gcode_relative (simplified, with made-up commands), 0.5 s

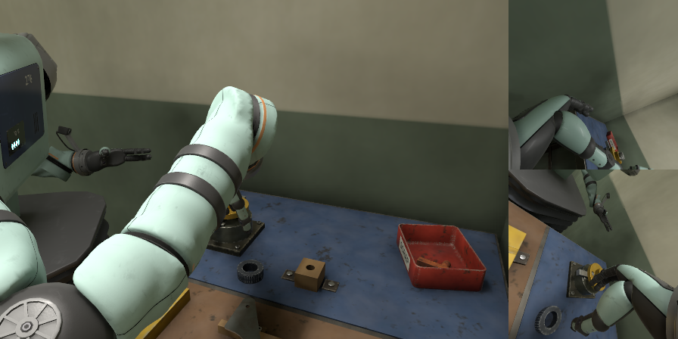R 425 -134 99, 23 6 -97, -25 97 0, 57, tips 13 5 105, 20 74 106, 5 74 105. L 220 209 104, 55 -78 31, -84 -49 24, 81, tips 13 10 103, 18 -89 104, 3 -90 105. Camera 361 -676 394, 16 92 -37, 98 -18 -3

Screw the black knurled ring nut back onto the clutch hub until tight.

T1 G91 G1 X0.0 Y-22.8 Z-33.1 A1.1 B-1.8 C-3.7 S56.8
T2 G91 G1 X-0.4 Y0.2 Z0.1
